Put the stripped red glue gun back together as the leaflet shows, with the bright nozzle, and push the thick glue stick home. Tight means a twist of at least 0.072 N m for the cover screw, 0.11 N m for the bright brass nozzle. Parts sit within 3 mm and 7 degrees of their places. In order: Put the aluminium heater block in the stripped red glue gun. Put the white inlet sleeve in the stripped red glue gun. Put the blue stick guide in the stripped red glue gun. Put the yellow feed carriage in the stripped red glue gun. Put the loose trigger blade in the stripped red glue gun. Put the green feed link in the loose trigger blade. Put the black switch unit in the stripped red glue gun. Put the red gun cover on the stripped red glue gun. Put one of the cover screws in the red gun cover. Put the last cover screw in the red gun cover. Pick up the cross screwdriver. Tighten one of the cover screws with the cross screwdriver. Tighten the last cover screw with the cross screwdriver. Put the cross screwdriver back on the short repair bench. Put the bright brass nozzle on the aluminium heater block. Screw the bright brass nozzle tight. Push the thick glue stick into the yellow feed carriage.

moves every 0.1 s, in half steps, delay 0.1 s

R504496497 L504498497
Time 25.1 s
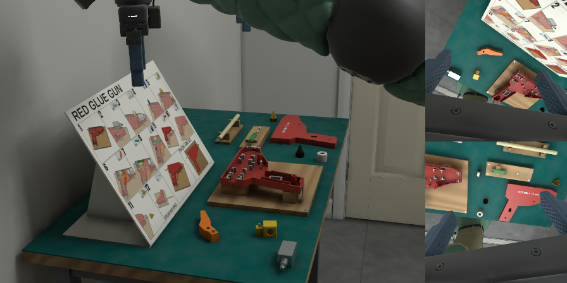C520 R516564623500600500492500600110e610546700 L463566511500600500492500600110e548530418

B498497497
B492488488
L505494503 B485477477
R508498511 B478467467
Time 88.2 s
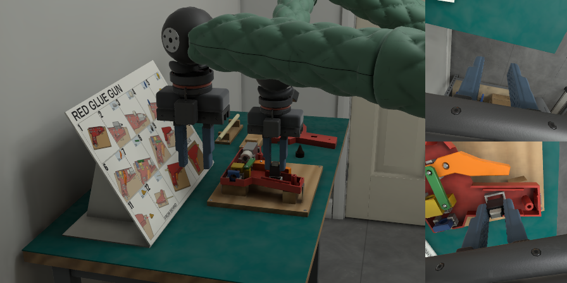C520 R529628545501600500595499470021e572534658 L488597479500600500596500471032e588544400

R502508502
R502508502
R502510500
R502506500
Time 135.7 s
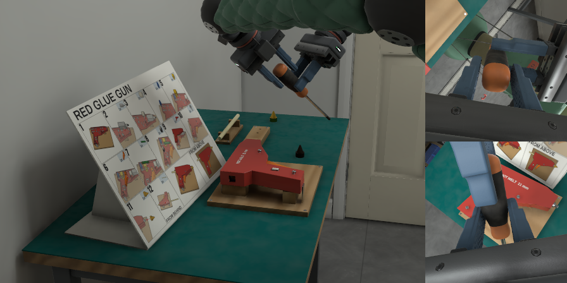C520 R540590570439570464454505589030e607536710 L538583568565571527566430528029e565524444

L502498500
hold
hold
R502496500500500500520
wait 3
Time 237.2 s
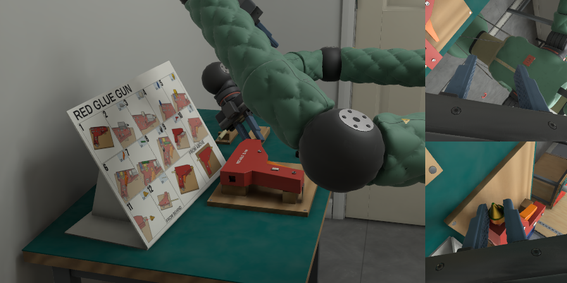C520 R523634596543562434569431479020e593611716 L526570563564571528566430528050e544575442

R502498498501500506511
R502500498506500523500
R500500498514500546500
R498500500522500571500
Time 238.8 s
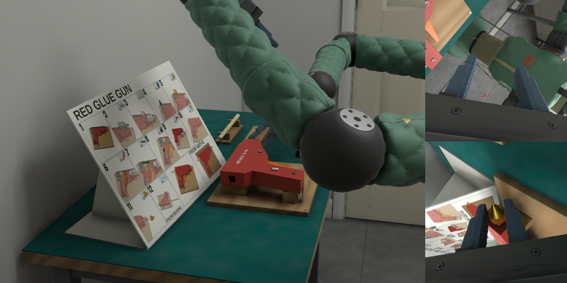C520 R520633597423556471562576481021e609603730 L526570563564571528566430528050e544575442

R504502497482500440500
R504500497478502431500e480496487
R506500497477502427500e472520480
R508498497474500421500
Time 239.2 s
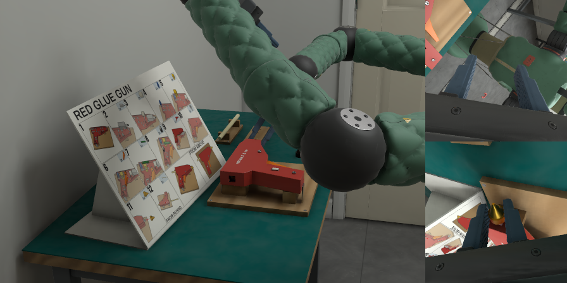C520 R521634597449578464586544474020e607598728 L526570563564571528566430528050e544575442

R507498495474500417500
R507496495473500415500
R507496495472502409500
R507496495473502415500
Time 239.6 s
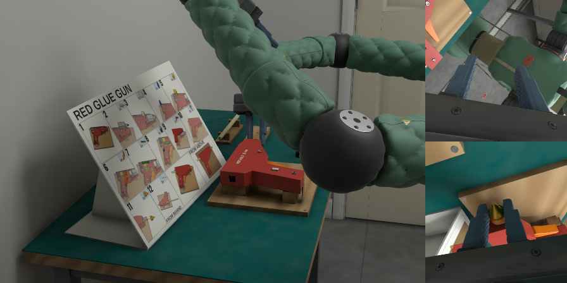C520 R522634596501585448594482472020e600603723 L526570563564571528566430528050e544575442

R506494497476500429500
R504494497487500458511e478528475
R502498498500502502500
R502500498514502544500
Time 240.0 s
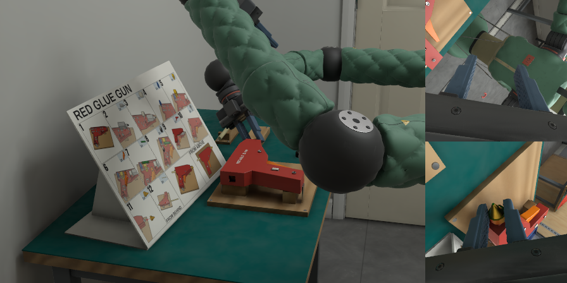C520 R523634596540565436573435478020e593611717 L525570563564571528566430528050e544575442

R500502502523502575500
R496498503527500589500
R494498503530500594500
R494498501527500589500e533472527
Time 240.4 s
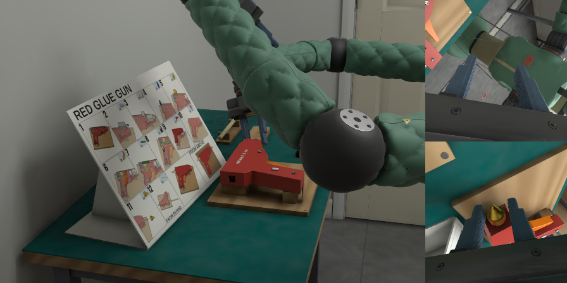C520 R522634596504584446593477472031e599604723 L526570563564571528566430528050e544575442

R494496501524500581500
R494494503523500577500e523484516 Le495508507
R496494501523502573500
R498494500522502569500
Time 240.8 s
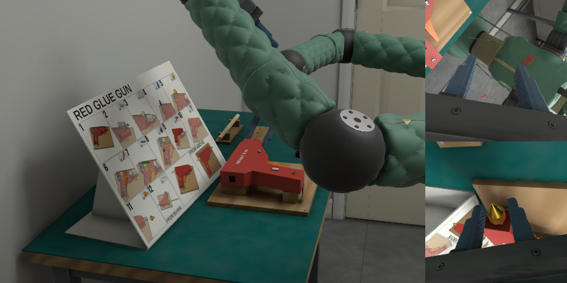C520 R521634596452579462588540473031e606598728 L526570563564571528566430528050e544575442

R498496500518500560500
R498494500514500544480e502530500
R500496498504500513500
R502498498493500481500
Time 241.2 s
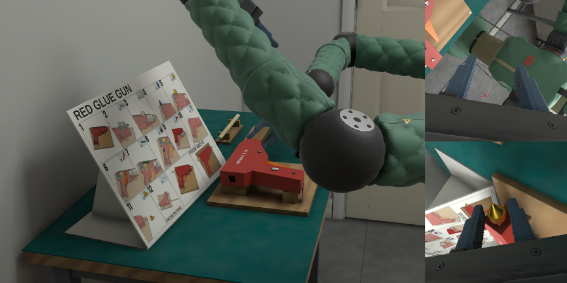C520 R520634597423557471563575481026e609603729 L526570563564571528566430528050e544575442

R504500497486500454500
R504500497481500438500
R504500497478500429500e477504482
R506500497475500423500
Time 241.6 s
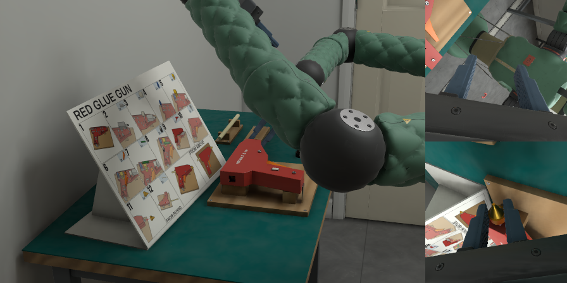C520 R521634597441573466581554476020e607598729 L526570563564571528566430528050e544575442

R508498497474502419500
R507498495473502415500
R507496495473500411500
R507496495470500408500
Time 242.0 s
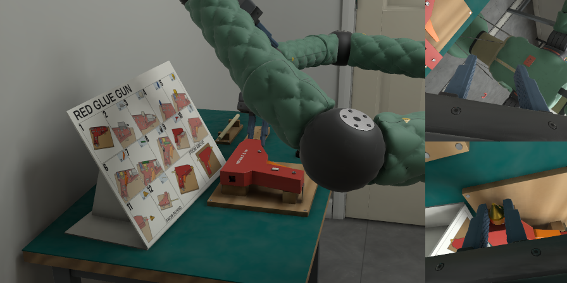C520 R522634596490587451595494471020e601601724 L526570563564571528566430528050e544575442

R507494495473500415500
R506494497478500433500
R504494497486500456500
R504496497
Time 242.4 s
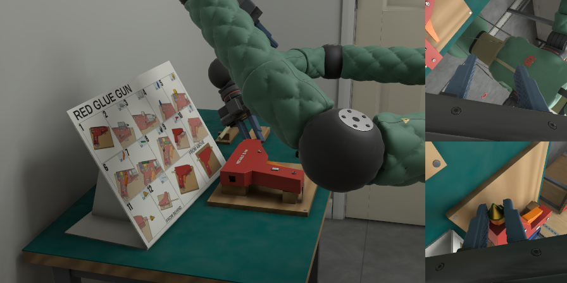C520 R523634596538567436575437478020e594610717 L525570563564571528566430528050e544575442

hold
hold
R502498498500500500500
R502498498500500500511
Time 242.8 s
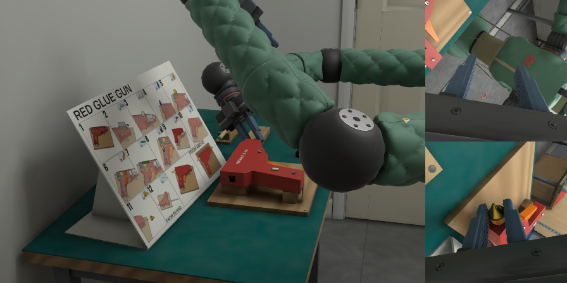C520 R523634596543562435569431479020e593612716 L526570563564571528566430528050e544575442

R502498498504500513500
R500498498510500535500
R500500500518502560500
R498500502526502581500
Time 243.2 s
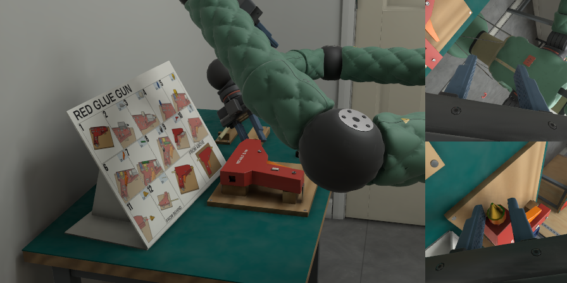C520 R523634595532572438580444476031e594610717 L526570563564571528566430528050e544575442

R496498503527500589500e534458533
R494498503528500591500
R494498503527500589500
R494496501526500581500e526484520 Le495504509
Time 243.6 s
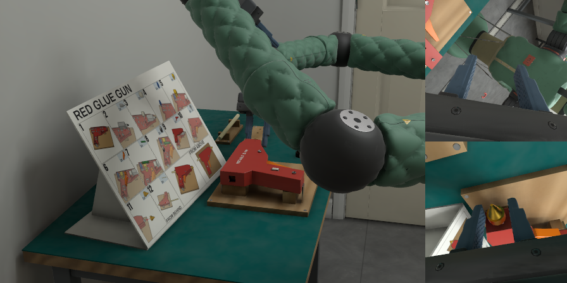C520 R522634596479586454595508471031e602601725 L526570563564571528566430528050e544575442

R494496501523500577500e521490515 Le495504509
R496492501522500571500
R498494500519500566500
R498494500516500556500
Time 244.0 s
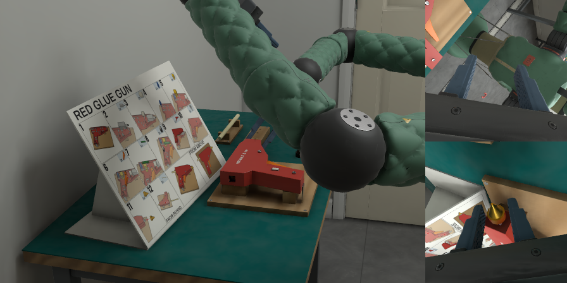C520 R521634596435569468576561477031e607599729 L526570563564571528566430528050e544575442

R498494500510500537480
R500496500500502502500e495500497
R502500498491500471500e491476493
R504502497485500448500
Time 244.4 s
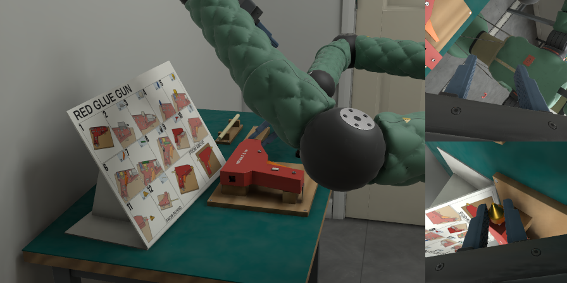C520 R520634597425560470566572479020e609604729 L526570563564571528566430528050e544575442

R504502497481500436500
R506502497478500429500e477514484
R506500497477500423500
R508500497473500415500
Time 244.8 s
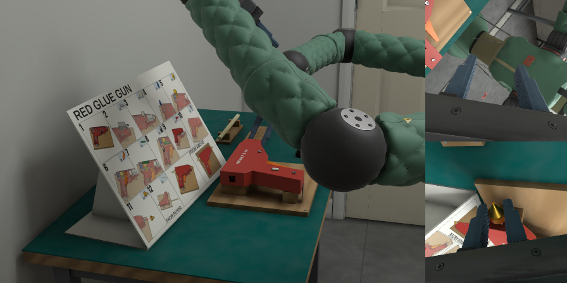C520 R521634596461583460591530472020e606599728 L526570563564571528566430528050e544575442

R507498495473502413500
R507498495473502411500
R507496495472500409500
R505494495474500419500
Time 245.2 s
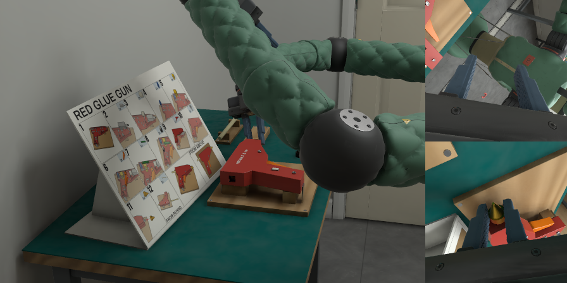C520 R522634596516581443589463473020e598605722 L526570563564571528566430528050e544575442

R505496495482502442511
R504498497496502487500
R502500500509502529500
R500500500521502565500
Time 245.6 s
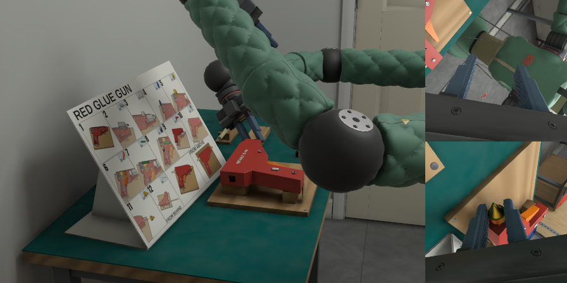C520 R523634596537568436575438478031e593612717 L526570563564571528566430528050e544575442

R496500501527502585500e529454529
R494498501530500592500
R494498503528500591500
R494496503527500587500
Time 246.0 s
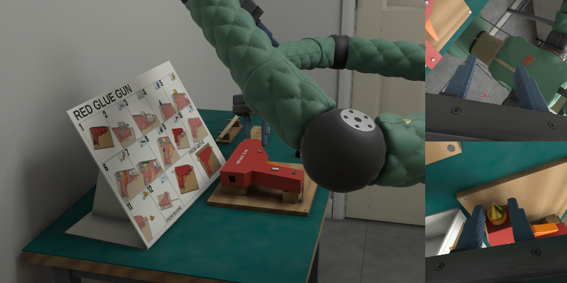C520 R522634596489587451596496471031e600603723 L526570563564571528566430528050e544575442

R494496503524502581500e526484520 Le495506507
R494494501523500575500
R498494500522500571500
R498496500519500564500e509534505
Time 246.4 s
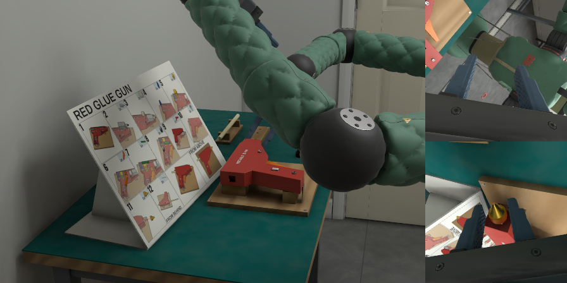C520 R521634596442573465581553476031e607599728 L526570563564571528566430528050e544575442

R498494500515500552500
R500494500508500525480
R502496498499500492500
R502498498488500464500
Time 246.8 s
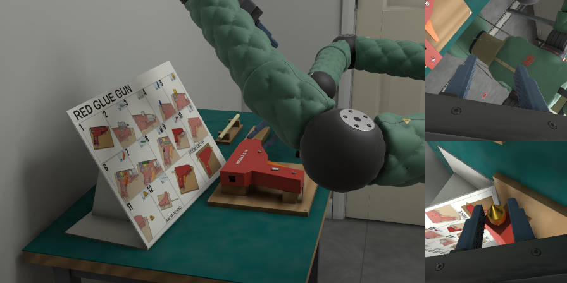C520 R521634597423557471563575481031e609605729 L526570563564571528566430528050e544575442

R504500497482500444500
R504500497480502432500e477488484
R506500497477502425500e472516478
R506500497474500421500
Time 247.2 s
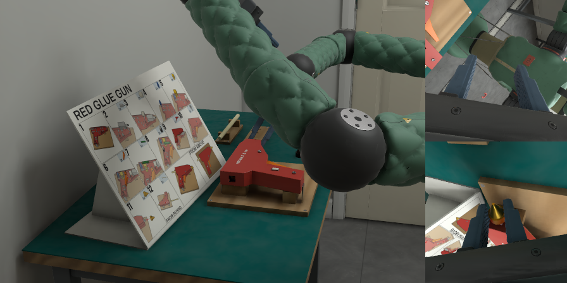C520 R521634596452580463588540473020e606600728 L526570563564571528566430528050e544575442

R508498497471500416500
R507498495473500413500
R507496495472500407500
R507494495473500411500
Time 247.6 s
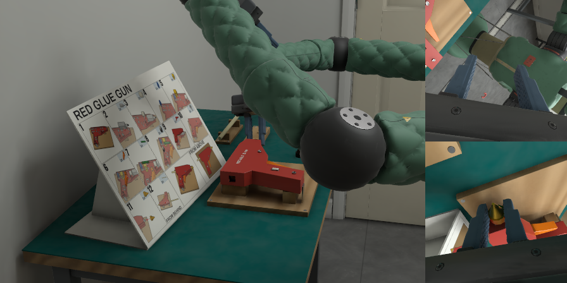C520 R522634596506584446593476472020e600605723 L526570563564571528566430528050e544574442

R508494497477500425500
R506494497483500448500
R504496497491502473500
hold
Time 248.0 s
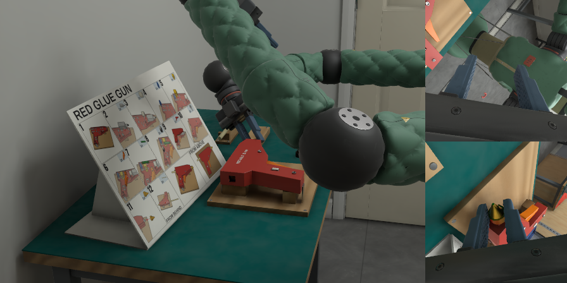C520 R523634596542563435570431479020e593613716 L526570563564571528566430528050e544574442

R504498497500500500500
hold
R502498498501500506511
R502500498508500525500
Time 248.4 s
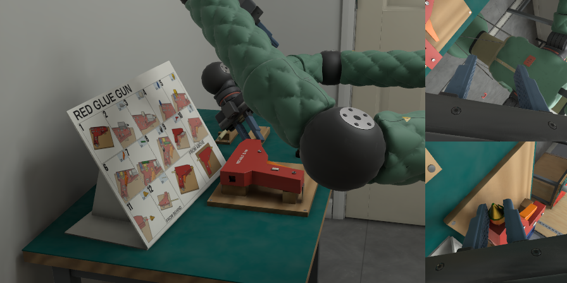C520 R523634596542563435570432479020e593614716 L526570563564571528566430528050e544574442

R500500500515500550500
R498500500523500573500
R496498503527500587500
R496498501528500593500
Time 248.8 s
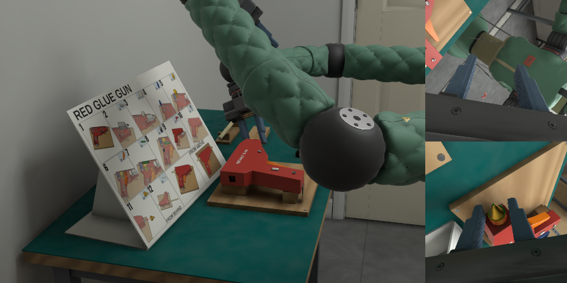C520 R522634596512582444590467472031e597609720 L526570563564571528566430528050e544574442

R494498503527500587500e533476529
R494496503526500583500
R494494501524500579500e523484516
R496496501523502575500
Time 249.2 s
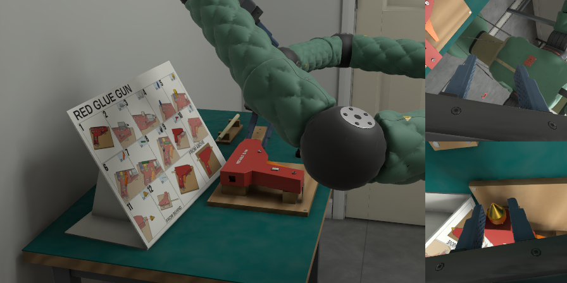C520 R521634596459582460591532473031e604603726 L526570563564571528566430528050e544574442

R496494501522500571500e514520510
R498494500518500560500
R498494500514500546480
R500494500505500515500
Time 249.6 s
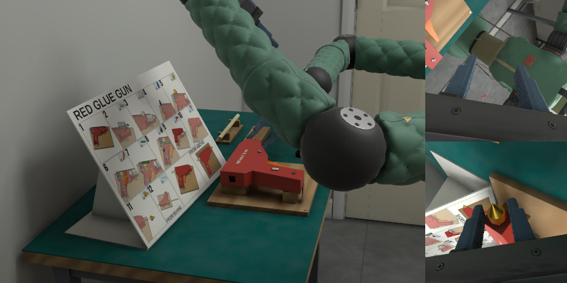C520 R521634596425559470566573480031e608605729 L526570563564571528566430528050e544574442

R502498500493500481500e495488497
R502500498486500454500
R504500497481502438500e482482491
R506500497478502429500e474536478
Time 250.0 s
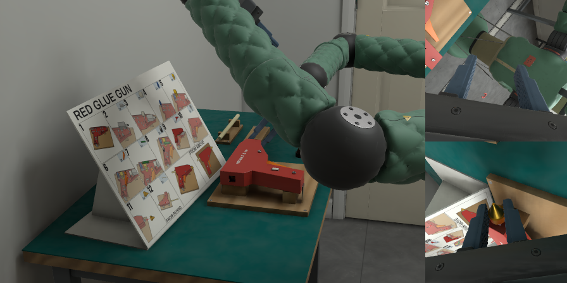C520 R521634596436570467577559477020e608603729 L526570563564571528566430528050e544574442

R506500497474500421500e466554469
R508498497474500417500
R508498497472500409500
R507496495472500409500
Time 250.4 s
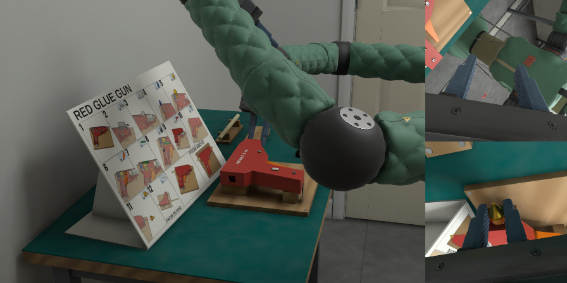C520 R522634596484587453596501471020e602609724 L526570563564571528566430528050e544574442

R508496497475500425500
R504494497484502452511
R502496498500502502500
R500498500516502548500
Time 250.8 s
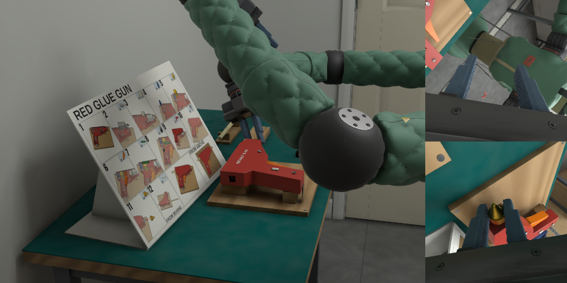C520 R522634596523577440586455474021e596614718 L525570563564571528566430528050e544574442

R498498500526500579500
R494500503527500589500
R494496501524500581500
R496496501519500566480
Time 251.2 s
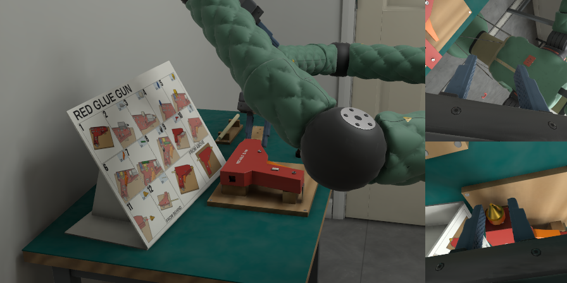C520 R522634596476586455595512471031e601610723 L526570563564571528566430528050e544574442

hold
R502498500500502502500
R502498500496500489500
R502498500496500489500
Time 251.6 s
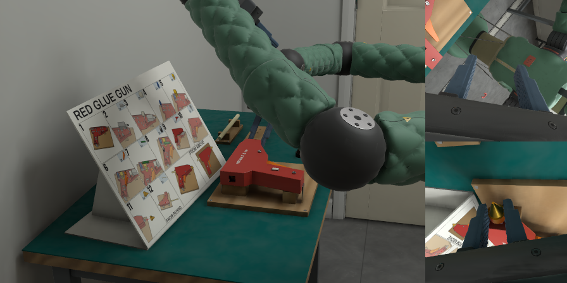C520 R521634596460582460591530472020e604609726 L526570563564571528566430528050e544574442

hold
R502498500
hold
hold
R504500499489500461500e482498487
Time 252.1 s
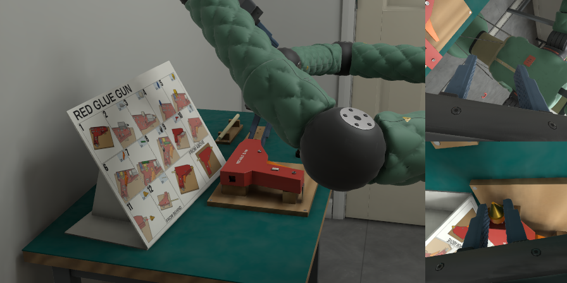C520 R521634596463583459592527472020e604609726 L526570563564571528566430528050e544574442

R506498499480500428500
R506498497480500428500
R506498497483502446500
R506496497491502469500
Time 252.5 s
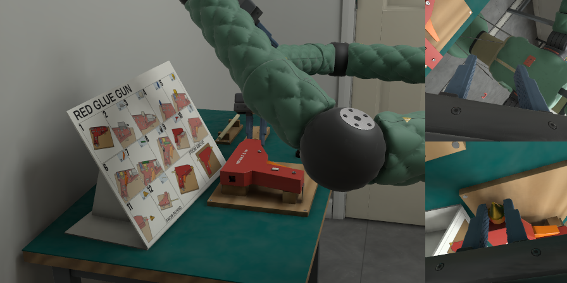C520 R522634596495586449595488472021e600610722 L525570563564571528566430528050e544574442

R504496499
hold
hold
R504496499498500498511
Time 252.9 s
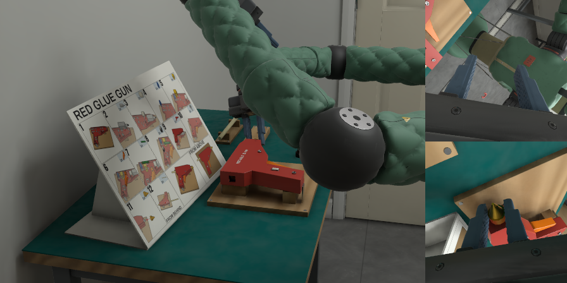C520 R522634596506584446593475471021e598611721 L526570563564571528566430528050e544574442

hold
hold
hold
R500496502 L502498502500498500500
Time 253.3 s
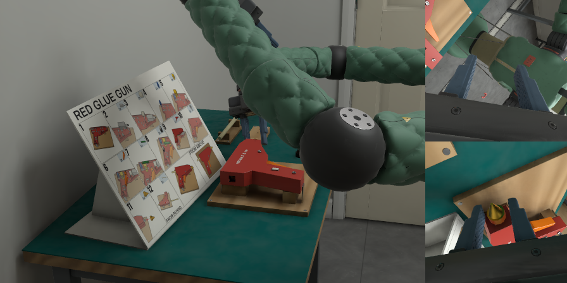C520 R522634596506583445592475471032e598611721 L526570563564571528566430528050e544574442

R502486514 L497504521500488502500
R505474528 L493510542499474504490
R507462541 L491514556497450509500e505492493
R515458550 L488518561496426511500e517480471
